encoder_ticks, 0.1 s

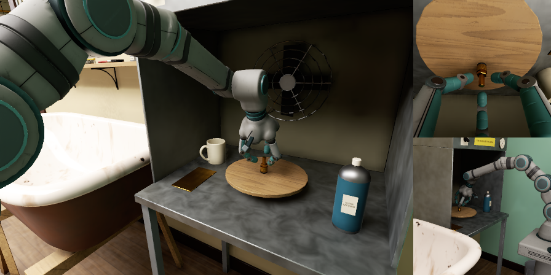R joints -3 28 13 73 -1 41 -59, 780 -34 103, 43 1 -90, 42 88 21, 42, tips 0 -31 179, 27 15 179, -27 15 179. Camera 69 -299 431, 77 55 -32, 56 -82 -5
2017,2372,2195,2874,2040,2512,1375,42,0,-31,179,27,15,179,-27,15,179

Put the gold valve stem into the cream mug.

2017,2371,2196,2874,2040,2511,1375,35,0,-26,179,23,13,179,-23,13,179
